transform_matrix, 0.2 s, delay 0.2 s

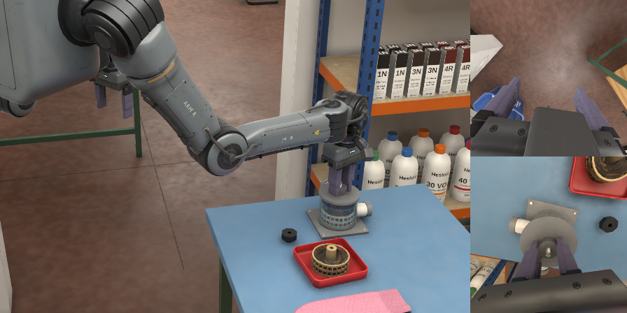R 557 -402 102, 0 0 -100, -96 27 0, 29. L 515 312 110, 0 0 -100, 0 -100 0, 94. Base. Camera -739 -1063 975, 70 52 -49, 61 -79 2
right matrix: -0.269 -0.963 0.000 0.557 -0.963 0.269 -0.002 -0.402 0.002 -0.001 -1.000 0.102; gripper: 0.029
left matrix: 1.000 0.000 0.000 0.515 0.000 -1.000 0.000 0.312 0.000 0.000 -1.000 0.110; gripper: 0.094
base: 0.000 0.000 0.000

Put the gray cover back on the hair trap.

right matrix: -0.269 -0.963 0.000 0.557 -0.963 0.269 -0.002 -0.403 0.002 -0.001 -1.000 0.101; gripper: 0.047
left matrix: 1.000 0.000 0.000 0.515 0.000 -1.000 0.000 0.311 0.000 0.000 -1.000 0.110
